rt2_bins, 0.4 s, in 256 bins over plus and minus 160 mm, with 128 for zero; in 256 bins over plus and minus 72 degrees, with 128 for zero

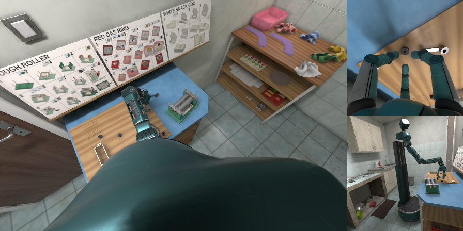R 594 1 68, 0 0 -100, -73 68 0, 32, tips 0 -24 152, 21 12 153, -21 12 153. Base. Camera 91 -22 812, 45 -16 -88, -34 -94 0

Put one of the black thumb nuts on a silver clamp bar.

0 128 128 119 128 128 128 199 128 128 128 128 128 128 128 128 128 128 128 128
